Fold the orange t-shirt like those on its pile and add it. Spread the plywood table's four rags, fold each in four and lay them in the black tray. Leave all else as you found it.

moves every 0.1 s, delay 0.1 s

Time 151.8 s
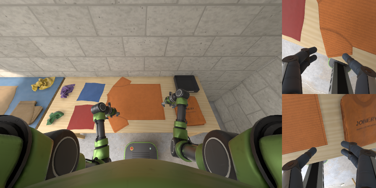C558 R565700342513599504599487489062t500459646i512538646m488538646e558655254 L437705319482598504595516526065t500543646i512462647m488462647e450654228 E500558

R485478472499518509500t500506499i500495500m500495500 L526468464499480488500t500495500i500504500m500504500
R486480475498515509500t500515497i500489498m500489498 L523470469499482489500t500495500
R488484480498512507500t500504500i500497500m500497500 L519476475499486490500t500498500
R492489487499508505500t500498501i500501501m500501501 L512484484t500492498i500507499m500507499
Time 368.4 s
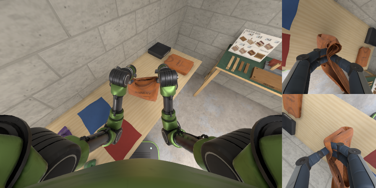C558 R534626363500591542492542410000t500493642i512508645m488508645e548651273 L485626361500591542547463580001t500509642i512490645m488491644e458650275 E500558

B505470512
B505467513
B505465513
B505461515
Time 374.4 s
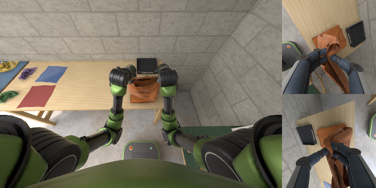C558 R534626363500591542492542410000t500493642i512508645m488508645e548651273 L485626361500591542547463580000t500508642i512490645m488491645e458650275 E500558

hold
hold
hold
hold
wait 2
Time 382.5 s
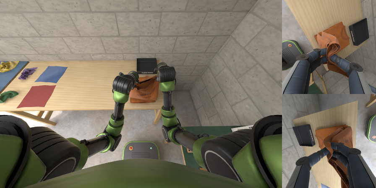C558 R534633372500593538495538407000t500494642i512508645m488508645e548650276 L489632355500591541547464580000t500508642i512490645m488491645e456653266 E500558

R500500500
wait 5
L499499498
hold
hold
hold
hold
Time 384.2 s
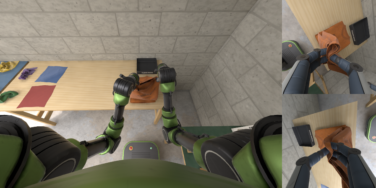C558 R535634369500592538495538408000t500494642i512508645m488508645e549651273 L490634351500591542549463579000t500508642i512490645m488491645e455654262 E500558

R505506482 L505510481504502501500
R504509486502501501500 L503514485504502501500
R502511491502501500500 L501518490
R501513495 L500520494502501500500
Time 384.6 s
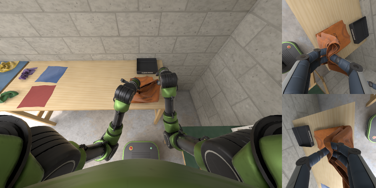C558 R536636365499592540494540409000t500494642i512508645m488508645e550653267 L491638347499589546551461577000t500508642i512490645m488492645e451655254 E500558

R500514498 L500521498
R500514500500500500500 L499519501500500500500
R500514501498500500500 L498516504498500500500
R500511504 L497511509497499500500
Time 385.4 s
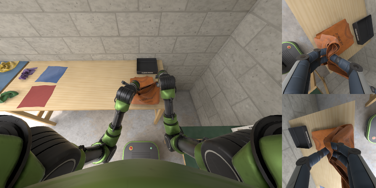C558 R536643367499593538495538407000t500494641i512508645m488508645e551653265 L490646352499591542550464579000t500508642i512490645m488491645e450655253 E500558

R499503509498500500500 L495501520
R499503509498500500500 L495500520497500500500
R499503509498500500500 L496501520497499500500
R499504510497499500500 L496501521496499500500
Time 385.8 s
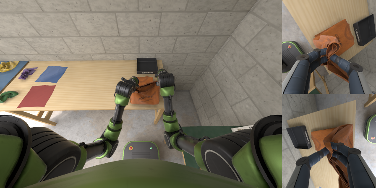C558 R536645370500594535495535406000t500494641i512508645m488508645e551653268 L488647358500592539550466580000t500508642i512490645m488491645e452654259 E500558

R498504511497499500500 L496502521496499499500
R498505512497499500500 L496502521496499499500
R498505512497499500500 L495502521496499500500
R498505512497500499500 L495502520496499500500
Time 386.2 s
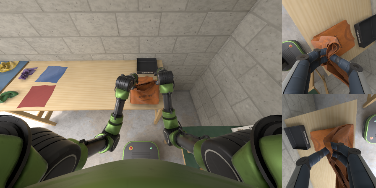C558 R535646374499595532496532405000t500494641i512508645m488508645e550651271 L487648365500594534549470582000t500508642i512490645m488491645e454653266 E500558

R498505512497500499500 L495502520496499500500
R498506512 L495503521496498499500
R497506513497499500500 L496504521496498499500
R498506514 L497504521496499499500
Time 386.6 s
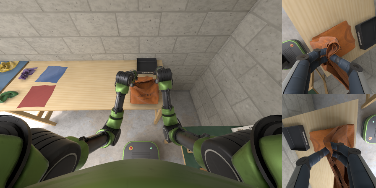C558 R535648378500596529496529404000t500494641i512508645m488508645e549650275 L486649372500595530547474584000t500508642i512490645m488491645e455651273 E500558

R498506514497499500500 L497504520496499500500
R498507515497500500500 L497504520496499500500
R498508515497500500500 L497505520496499500500
R498509515497500500500 L497507519496499500500
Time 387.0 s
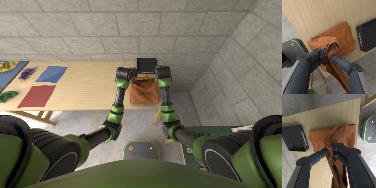C558 R534651383500597525497525403000t500494641i512508645m488508645e548648281 L485651379500597525546478586000t500508642i512490645m488491645e456648280 E500558

R498509516497500500500 L497507519497499500500
R498510516496500500500 L498509519497499500500
R498510516496500500500 L498509519497499500500t500484492
R499510516 L498510518497499500500
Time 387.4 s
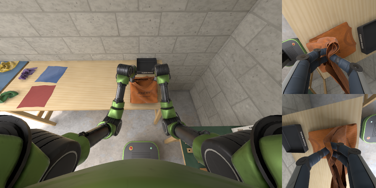C558 R533654388500598521497521402000t500494641i512508645m488508645e548646285 L484654385500598521545482587000t500508642i512490645m488491645e457645286 E500558

R499511516497500500500 L498510518497499499500
R499511517497500500500 L498511517497499499500m500515493
R499511517497500500500 L499511517497499499500
R499511517497500500500 L499512516497499500500
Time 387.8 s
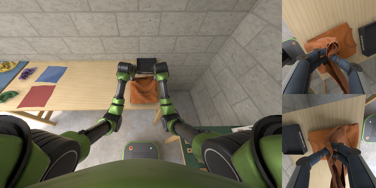C558 R533658394500598517497517402000t500494641i512508645m488508645e547643290 L484658391500599517544485588000t500508642i512490645m488491645e457643290 E500558

R499512516497500500500 L499512516497499500500
R499510514 L499510513498499500500
R499508511498500500500 L499508510
L499504506499499500500
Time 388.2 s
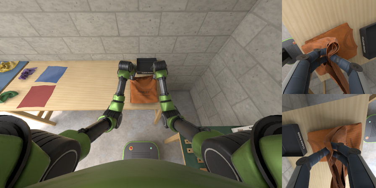C558 R533662398500599515497515401000t500494641i512508645m488508645e547641293 L484661395500599514544487589000t500508642i512490645m488491645e457641293 E500558

hold
hold
Li500516493
hold
hold
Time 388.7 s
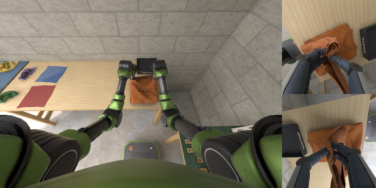C558 R533662400500599514497514401000t500494641i512508645m488508645e547640294 L484662397500599513543488590000t500508642i512490645m488491645e458640295 E500558

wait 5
L500499498
R500499497 L500499497 B502500500
R500499495 L500499495 B504500500
R500500493 L500500493 B505500500
R500500492 L500500492 B506500500
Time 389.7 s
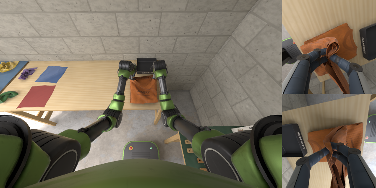C558 R533662399500599514497514401000t500494641i512508645m488508645e547641295 L484662396500599514543488589000t500508642i512490645m488491645e458641295 E500558

R500500489 L500499489 B508500500
R500499486 L500498487 B510500500
R500499485 L500499485 B511500500
R500500483 L500500483 B512501500
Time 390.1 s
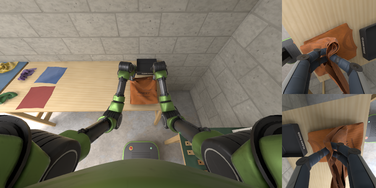C558 R533662396500599514497514401000t500494641i512508645m488508645e547643292 L484662393500599514543488590000t500508642i512490645m488491645e457642292 E500558

R500499481 L500500481 B513501500
R500499480 L500499480 B515500500
R500499479 L500499478 B515500500
R501499478 L501499478 B516500499
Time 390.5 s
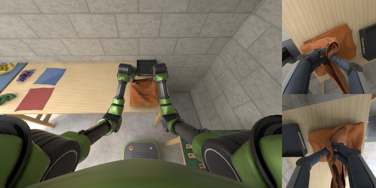C558 R533662391500599514497514401000t500494641i512508645m488508645e548644288 L484662388500599514543488590000t500508642i512490645m488491645e457644288 E500558

R501499477 L501499477 B516500499
R501499476 L500499476 B517500500
R501500476 L500499476 B517501500
R500499476 L499499476 B517501500
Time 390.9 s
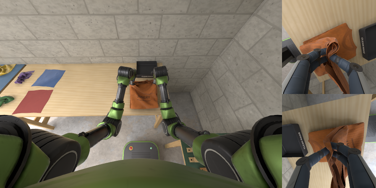C558 R533662384500599514497514401000t500494641i512508645m488508645e548647283 L484662381500599514543488589000t500508642i512490645m488491645e456647283 E500558

R500499476 L499499476 B516500500
R500499476 L500499476 B516500500
R501499476 L501499477 B515500500
R501499478 L501499478 B515500500
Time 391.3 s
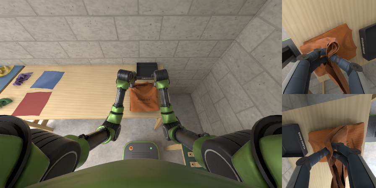C558 R533662376500599514497514401000t500494641i512508645m488508645e549650276 L484662373500599514543488589000t500508642i512490645m488491645e455650277 E500558

R500499479 L500499479 B514500500
R500499481 L500499480 B513500499
R500500482 L500500482 B512500499
R500499483 L500499483 B511500500
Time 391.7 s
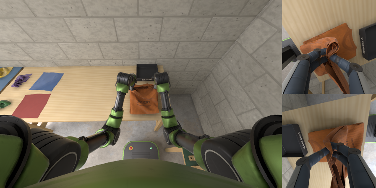C558 R533663370500599514497514401000t500494641i512508645m488508645e550652271 L484662367500599513543488590000t500508642i512490645m488491645e454651272 E500558

R500499485 L500499485 B509501500
R500499487 L500499487 B507501500
R500499489 L500499489 B506500500
R500499491 L500499491 B505500500
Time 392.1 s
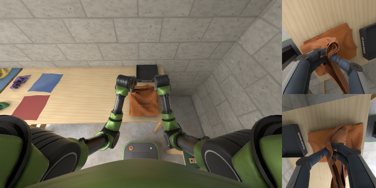C558 R533663366500599514497514401000t500494641i512508645m488508645e550652268 L484662363500599513543488589000t500508642i512490645m488491645e453652269 E500558

hold
hold
hold
hold
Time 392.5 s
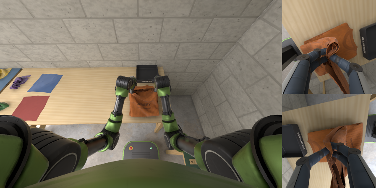C558 R533663364500599514497514401000t500494641i512508645m488508645e550653266 L484662361500599513543488589000t500508642i512490645m488491645e453653267 E500558

R500499498
hold
hold
hold
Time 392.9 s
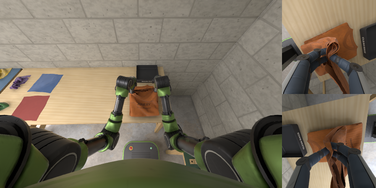C558 R533663365500599514497514401000t500494641i512508645m488508645e551653267 L484662362500599513543488589000t500508642i512490645m488491645e453653268 E500558

R499499502 L499499501
R499500505499500500500 L499500504499500500500
R498500509 L498500509
R498500513498500500500 L498500513498501500500
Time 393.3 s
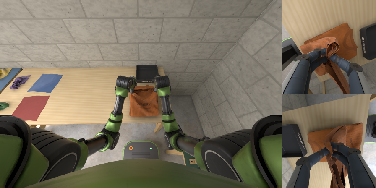C558 R533663366500599513497513401000t500494641i512508645m488508645e550652268 L484662363500599513543488590000t500508642i512490645m488491645e453652269 E500558

R498500515498501500500 L497500515
R497500516498501500500 L497500516498501500500
R497501516498501500500 L497500516
R497500516 L497500516498500500500
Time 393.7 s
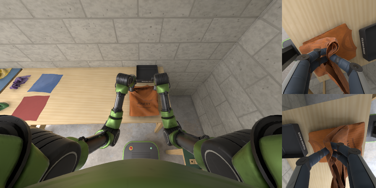C558 R532663370500599511497511401000t500494641i512508645m488508645e549651272 L483663366500599511544490589000t500508642i512490645m488491645e454651272 E500558

R498500514498500500500 L498500513
R498499511 L498500511499501500500
R499500506
hold
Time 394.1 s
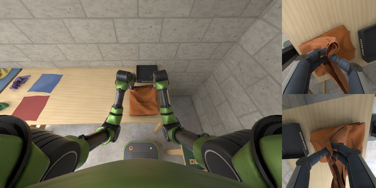C558 R532663374500600509496509400000t500494641i512508645m488508645e548649277 L483663371500600509544492589000t500508642i512490645m488491645e455650277 E500558

R500499500 L500499500500500500500
hold
hold
hold
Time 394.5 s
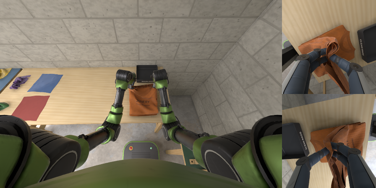C558 R531663375500600509496509400000t500494641i512509645m488508645e548649278 L483663372500600509544492589000t500508642i512490645m488491645e455649278 E500558

hold
hold
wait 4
R500502502499500500500 L499502502
R499506505 L499505505499500500500
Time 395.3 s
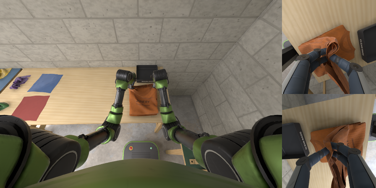C558 R531663375500600509496509400000t500494641i512509645m488508645e548649278 L483663372500600509544492589000t500508642i512490645m488491645e455649278 E500558

R499510509498500500500 L498510509497500500500
R499515512497500500500 L498514512496500500500
R499517514496500500500 L498518514496500500500
R498518515496500500500 L499519515496500500500
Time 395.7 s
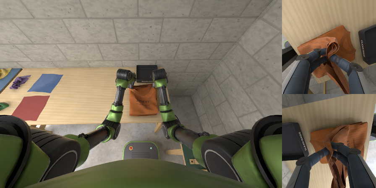C558 R531667378500600506496506400000t500494641i512509645m488508645e548648280 L482666375500600506544495589000t500508642i512490645m488491645e455648280 E500558

R498519515496500500500 L499519515496500500500
R498519514496500500500t500515492 L499519514496500500500
R499519514495500500500 L498519514496500500500
R499519514495500500500 L498519514496500500500
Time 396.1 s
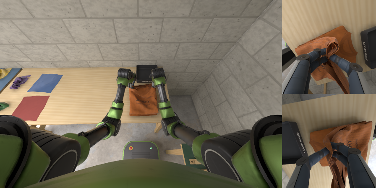C558 R531673383500600501496501400000t500494641i512509645m488508645e547646284 L482673380500600501544499590000t500508642i512490645m488491645e455647284 E500558

R499519514495500500500 L498520514495500500500
R499520514495500500500 L498519514495500500500
R499520514495500500500 L499520514495500500500
R499520513495500500500 L499519513495500500500
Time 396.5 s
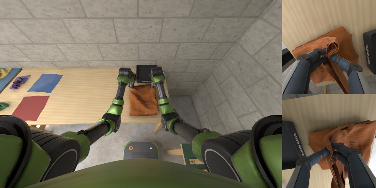C558 R530680388500600495496495400000t500494641i512509645m488508645e547643289 L481679385500600495545504589000t500508642i512490645m488491645e455644289 E500558

R499517511496500500500 L499517510496500500500
R499513508497501500500 L499513508496500500500
R500508505498501500500 L499508504
R500504501
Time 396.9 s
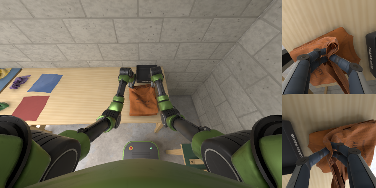C558 R530685391500600490496490401000t500494641i512509645m488508645e546640294 L481685388500599490545509589000t500508642i512490645m488491645e456641293 E500558

hold
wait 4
R500498499
hold
Re500503503 Le500503502
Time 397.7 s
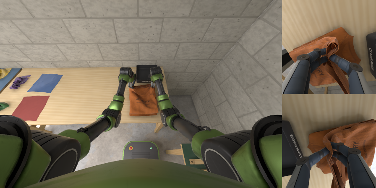C558 R530686392500599490496490401000t500494641i512509645m488508645e546640295 L481685388500599489545510589000t500508642i512490645m488491645e456641294 E500558

Re499507504 Le500507503
Re499511505 Le500511504
Re499513505 L500498499e501514505
Re499516506 Le501516506
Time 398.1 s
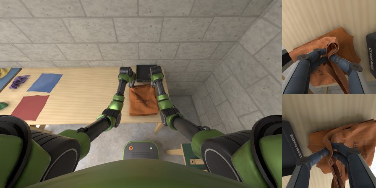C558 R530684392500599490496490401000t500494641i512509645m488508645e546640296 L481683389500599489545509589000t500508642i512490645m488491645e456640295 E500558

R500498499e499518507 Le501519506
Re499520507 L500498499e501521507
Re499521508 Le501522508
Re498522509 Le501522509
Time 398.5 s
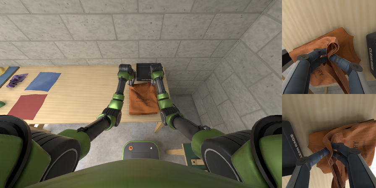C558 R530676392500599490496490401000t500494641i512509645m488508645e545640297 L481675388500599490545509589000t500508642i512490645m488491645e456640296 E500558

Re498522509 Le501522509
Re498521510 Le501522509
Re498521510 Le501521510
Re498521510 Le502521510
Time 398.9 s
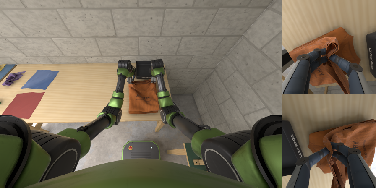C558 R530667392500599490496490401000t500494641i512509645m488508645e545638299 L481666388500599490545509589000t500508642i512490645m488491645e457639299 E500558

R500499499e498520510 Le502520510
Re498518510 L500500499e501518510
R500500499e498515509 Le501515509
Re499512508 Le501513508
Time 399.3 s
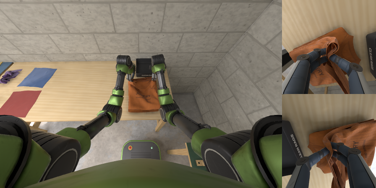C558 R530659392500599490496490401000t500494641i512509645m488508645e545635301 L481659388500599489545509589000t500508642i512490645m488491645e457636301 E500558

hold
Re499507505 Le500507505
hold
hold
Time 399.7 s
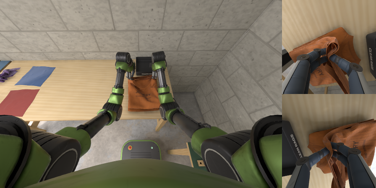C558 R530654392500599490496490401000t500494641i512509645m488508645e544634303 L481654388500599489545510589000t500508642i512490645m488491645e458635302 E500558

hold
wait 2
R500500499 L499500499
R500503501499500500500 L499503501499500500500
R500506503497499500500 L499506503498500500500
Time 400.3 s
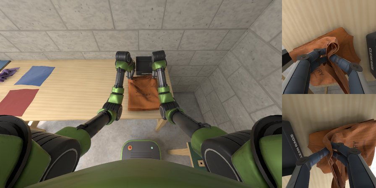C558 R530653392500599490496490401000t500494641i512509645m488508645e544634303 L481653389500599489545510589000t500508642i512490645m488491645e458634303 E500558

R500510506495499500500 L499510506495500500500
R500514508493500500500 L499514508494499500500
R499517510492500500500 L499517510492499500500
R499519510492500500500 L499518510492500499500
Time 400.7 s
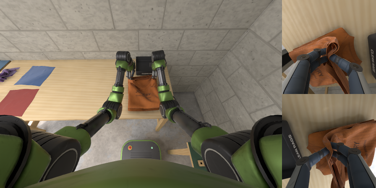C558 R530656393500599485496485401000t500494641i512509645m488508645e544632306 L481656390500599485544513589000t500507642i512490646m488491645e458633305 E500558

R499518510492500499500 L499518510491500499500
R499519509491500499500 L498519510491500499500t500484492
R499518509491500500500 L499519509491500500500
R500519509491500500500 L499519509491500500500
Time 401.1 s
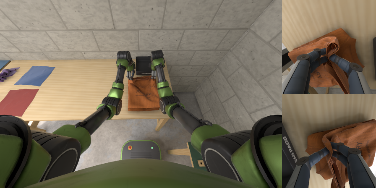C558 R530662396501597476496476403000t500494641i512509645m488508645e544627311 L481662393501597476544522587000t500507642i512490646m488491645e458628310 E500558

R500520509491500500500 L499520508491500500500
R500520509491500500500 L499520509491500500500
R499520509491500500500 L499520509491500500500
R499519508490500500500 L499519508491500500500
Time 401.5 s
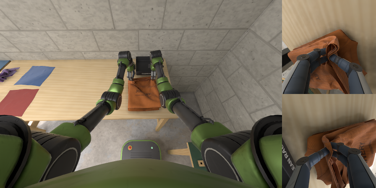C558 R529669400501594465496466406000t500494641i512509645m488508645e543619317 L480668396501594466544531584000t500507642i512490646m488491645e458622316 E500558

R499516506491500500500 L499516506491500500500t500484492i500517492
R500512503493500500500 L499513504493500500500
R501507500
R501503498
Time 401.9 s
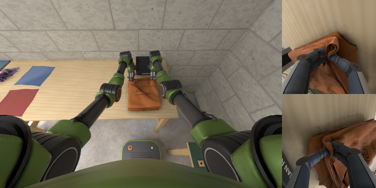C558 R529674402501590456496456410000t500494641i512509645m488508645e542606325 L480674399500590456544539581000t500507641i512490646m488491645e458611323 E500558

hold
hold
hold
hold
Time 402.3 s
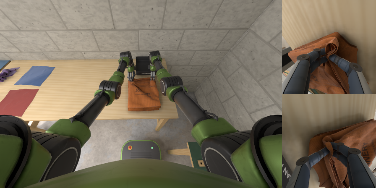C558 R529675402501589455496455411000t500494641i512509645m488508645e542603327 L480675399500589455544540580000t500507641i512490646m488491645e459609325 E500558

L500500498
hold
hold
hold
hold
hold
hold
hold
hold
hold
R501499497
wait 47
R501501498501500500500 L499502499501501499500
R502503500503500500500 L499504501502502499500
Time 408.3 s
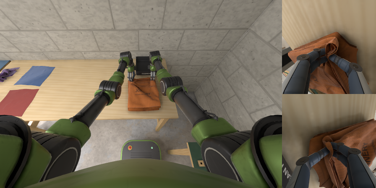C558 R529675402501589455496455411000t500494641i512509645m488508645e542603327 L480675399500589455544540580000t500507641i512490646m488491645e459609325 E500558

R503506502506500500500 L498507503505503498500
R504507505508500500500i500485493 L498507506507504498500
R504505506509500500500t500513494i500486494m500486494 L498506506507503499500t500485492i500517492
R504502506507500500500m500487494 L498503506507502499500t500487494i500515493m500513494
